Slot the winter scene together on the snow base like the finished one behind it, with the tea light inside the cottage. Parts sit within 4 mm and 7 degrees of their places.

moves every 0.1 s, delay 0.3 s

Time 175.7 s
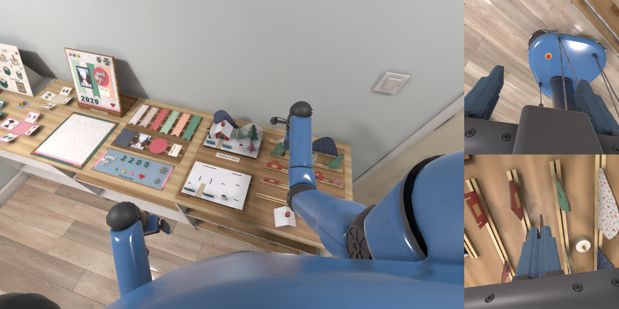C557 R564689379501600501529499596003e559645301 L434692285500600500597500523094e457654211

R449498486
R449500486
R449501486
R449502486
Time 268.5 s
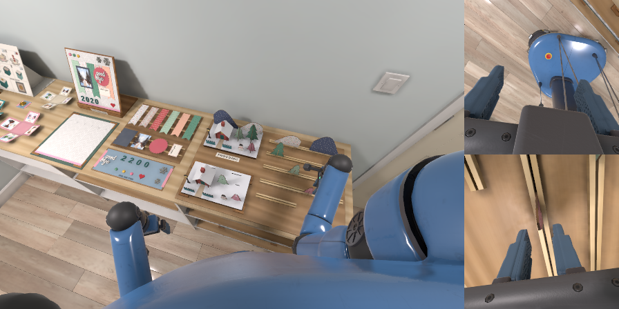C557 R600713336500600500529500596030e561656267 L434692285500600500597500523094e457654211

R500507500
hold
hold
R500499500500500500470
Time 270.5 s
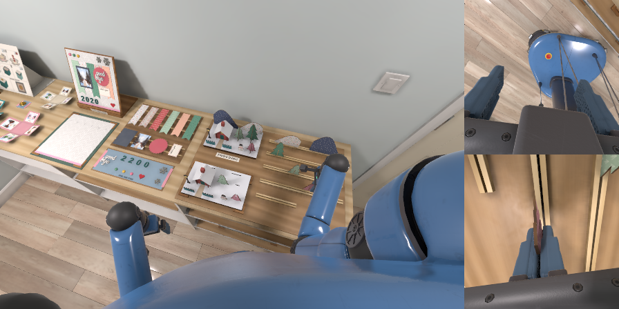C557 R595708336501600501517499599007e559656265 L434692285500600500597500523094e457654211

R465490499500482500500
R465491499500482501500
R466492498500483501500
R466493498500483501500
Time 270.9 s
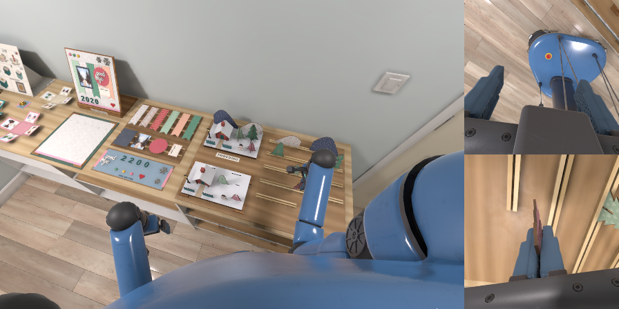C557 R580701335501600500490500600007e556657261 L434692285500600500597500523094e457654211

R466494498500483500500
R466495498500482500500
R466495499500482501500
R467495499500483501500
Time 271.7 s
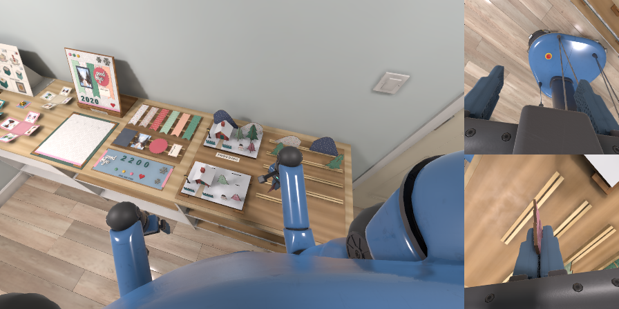C557 R550696334501600501441500580007e555657256 L434692285500600500597500523094e457654211

R464498498500483501500
R463499498500483500500
R462500499500483500500
R462501499500483501500
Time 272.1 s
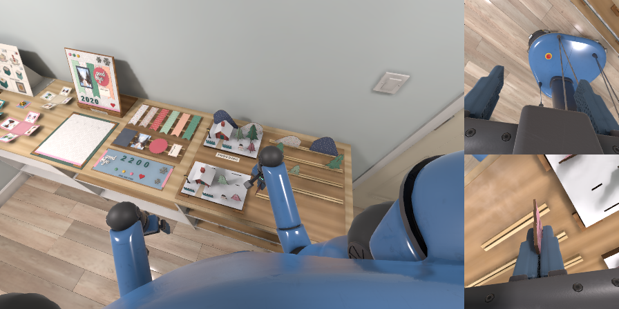C557 R534694333500600501421500562007e555657258 L434692285500600500597500523094e457654211

R467504498500485501500
R473506498500488500500
R482507499500492500500
R491507500500495501500
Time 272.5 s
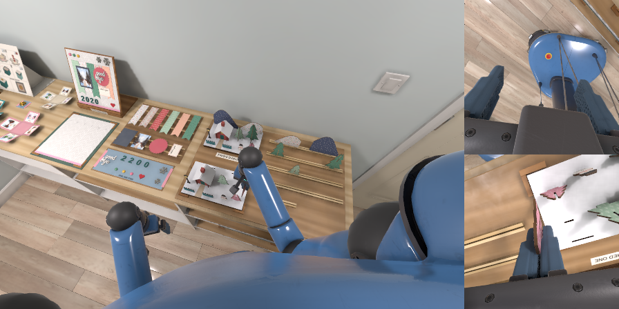C557 R517695332500600501408500539007e553657262 L434692285500600500597500523094e457654211

R497505500
hold
hold
R500503501499500499500
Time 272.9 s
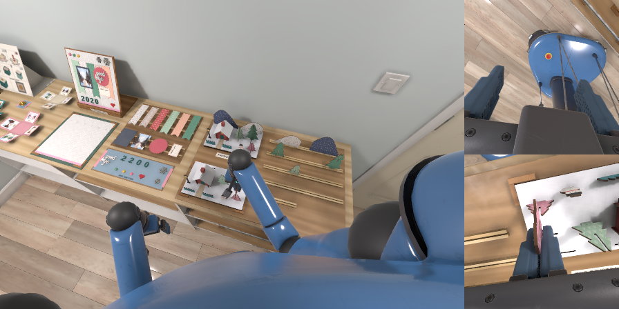C557 R511698332500600501404500529007e551656264 L434692285500600500597500523094e457654211

R501508501
R501517501
R500525501
R500530500
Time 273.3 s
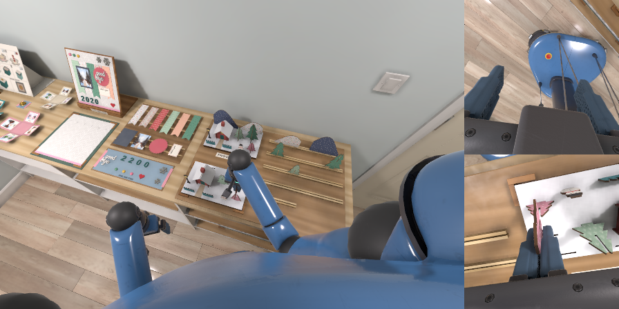C557 R511699332500600500404500529007e550656265 L434692285500600500597500523094e457654211

R500530499
R500525499
R500518500
R500511500
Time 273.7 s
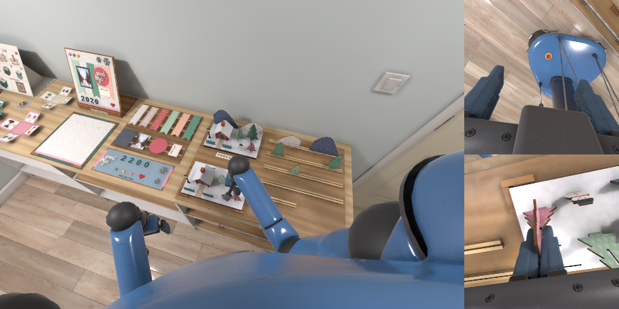C557 R511710332501600500404501529007e551656264 L434692285500600500597500523094e457654211

R500506500
hold
hold
R500502500500500500511
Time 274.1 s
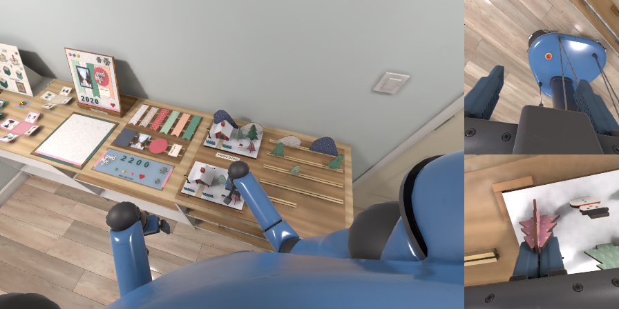C557 R511718332501600500404501529007e551657264 L434692285500600500597500523094e457654211

hold
hold
hold
R500498500
R500487500
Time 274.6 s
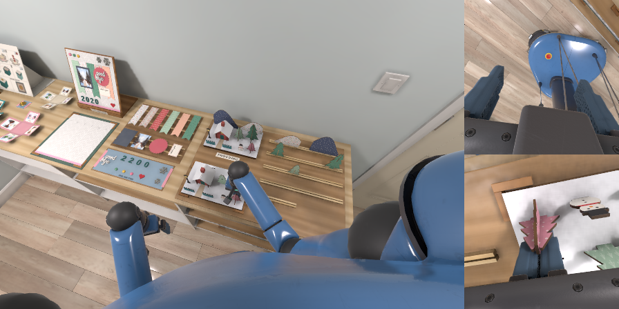C557 R511718332500600500404500529007e551657264 L434692285500600500597500523094e457654211

R501475500
R502467501
R505464502500502500500
R515471507500508500500
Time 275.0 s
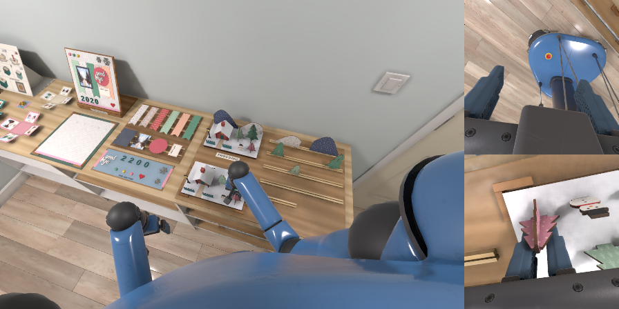C557 R511716332501600500404501529018e551657263 L434692285500600500597500523094e457654211

R526480511499514500512
R531487514499518500500
R533492514500519500500
R533494514500519499500
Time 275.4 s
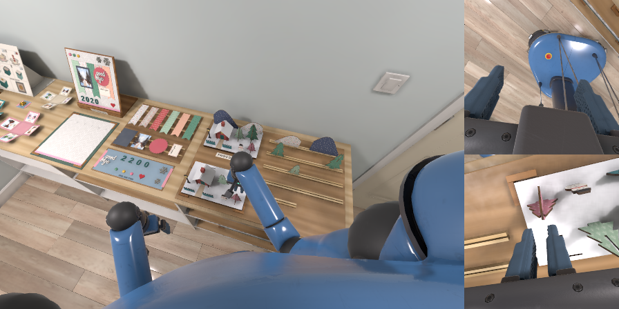C557 R514702334500600500406500534018e551657264 L434692285500600500597500523094e457654211

R532495513500518499500
R530496513500518499500
R530496513500519499500
R530497513500519500500
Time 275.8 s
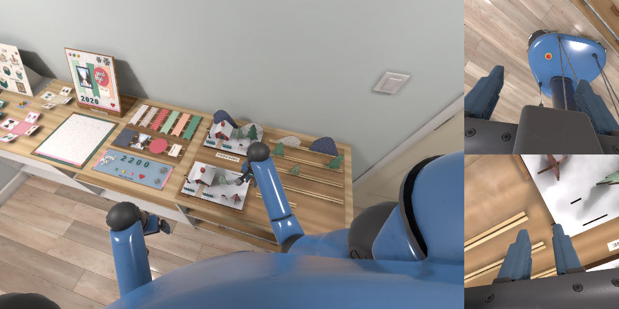C557 R528698340500600500419500558030e552656266 L434692285500600500597500523094e457654211

R530497513500518500500
R529497512500518499500
R529497513501519499500
R529498512501518500500
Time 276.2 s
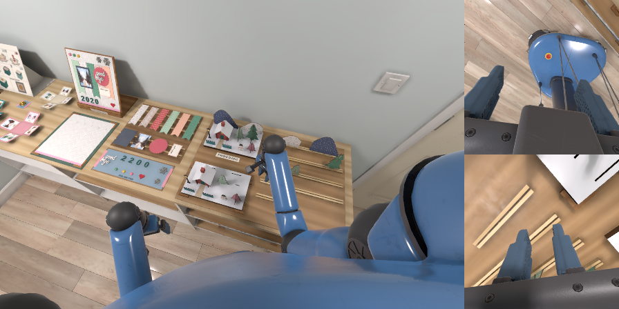C557 R541696346500600499439500579030e553656269 L434692285500600500597500523094e457654211

R530498512500518500500
R530499513500518499500
R530499513500518499500
R530499513500519500500
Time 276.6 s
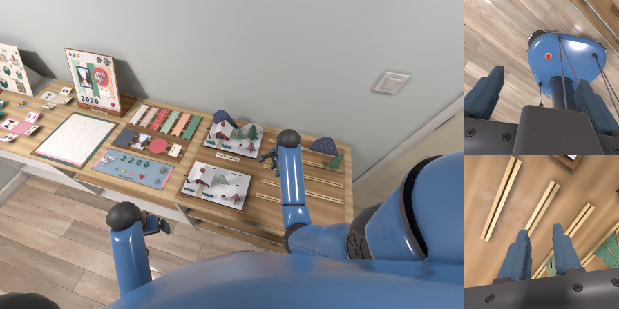C557 R554695351500600500463500593030e555655274 L434692285500600500597500523094e457654211

R531500513500519500500
R532501514500518499500
R532502515500518499500
R530505513500516500500
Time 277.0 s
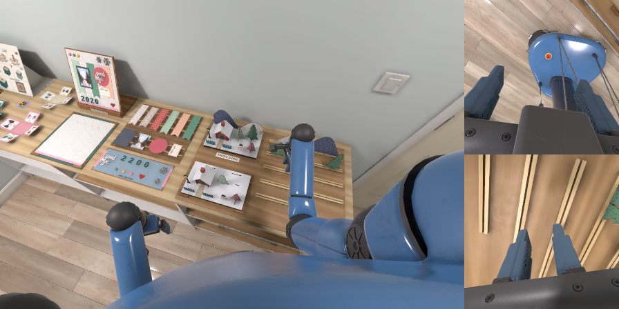C557 R568695357500600499491501600030e558654280 L434692285500600500597500523094e457654211

R527507511501514500500
R518508507501511499500
R510508504500507499500
hold
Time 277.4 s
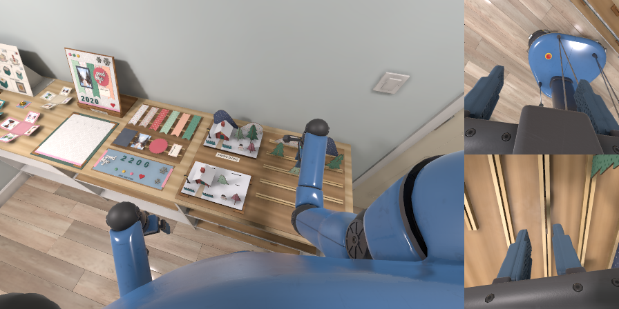C557 R581696363500600499517501598030e563651288 L434692285500600500597500523094e457654211

hold
hold
hold
R500506494501500500500
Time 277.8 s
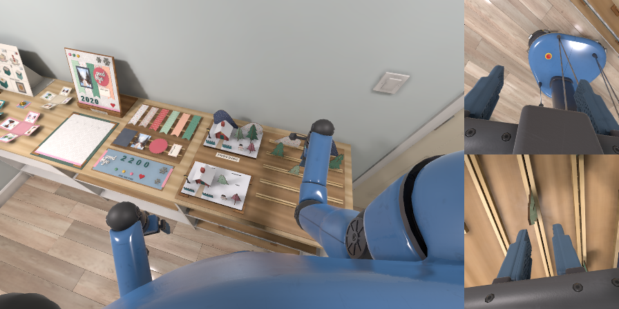C557 R587699366500600499529501596030e565650290 L434692285500600500597500523094e457654211

R500513489
R500521491
R500527497
R500530500
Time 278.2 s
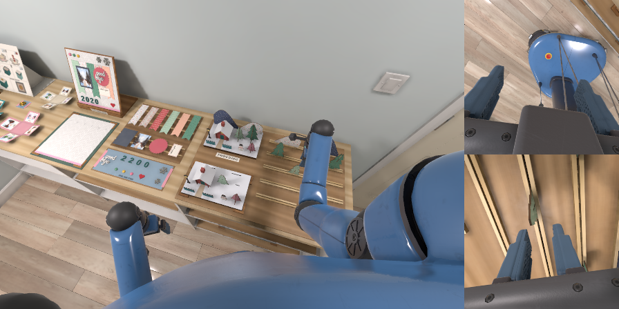C557 R587700365500600500529500596030e564651288 L434692285500600500597500523094e457654211

R500529500
R500523500
R500515500
R500507500
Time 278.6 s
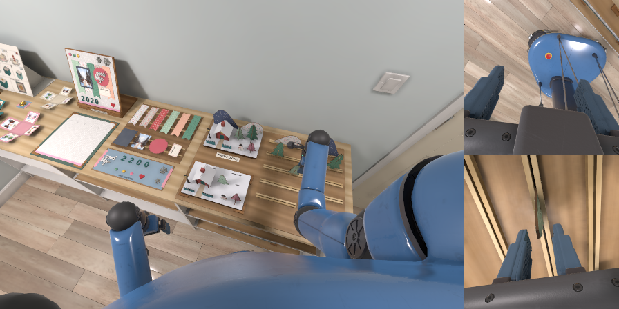C557 R587711363500600500529500596030e564652286 L434692285500600500597500523094e457654211

hold
hold
R500500500500500501470
R500500500
